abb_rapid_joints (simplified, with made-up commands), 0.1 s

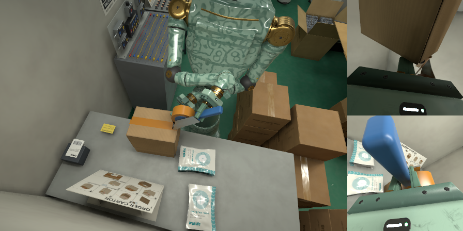R joints 45 -4 -70 102 27 -143 -107, 466 19 436, 89 -26 -37, 12 -65 75, 22. L joints 8 -2 -57 89 -52 -35 76, 417 -136 289, 86 -49 -12, 50 87 0, 0. Torso joints 593. Base. Camera 863 59 1148, -45 -19 -87, -36 93 -2
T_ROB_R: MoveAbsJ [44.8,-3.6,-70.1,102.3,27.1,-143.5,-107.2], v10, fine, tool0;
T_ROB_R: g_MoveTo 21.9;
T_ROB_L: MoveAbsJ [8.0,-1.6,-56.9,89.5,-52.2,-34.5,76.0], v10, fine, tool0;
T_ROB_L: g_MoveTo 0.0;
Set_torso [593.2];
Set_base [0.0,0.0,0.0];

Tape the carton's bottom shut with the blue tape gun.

T_ROB_R: MoveAbsJ [45.0,-6.3,-71.3,98.5,26.4,-143.0,-106.5], v200, fine, tool0;
T_ROB_R: g_MoveTo 0.2;
T_ROB_L: MoveAbsJ [8.3,-1.6,-57.0,88.7,-49.7,-35.1,74.7], v80, fine, tool0;
T_ROB_L: g_MoveTo 0.8;
Set_base [0.0,0.1,0.0];
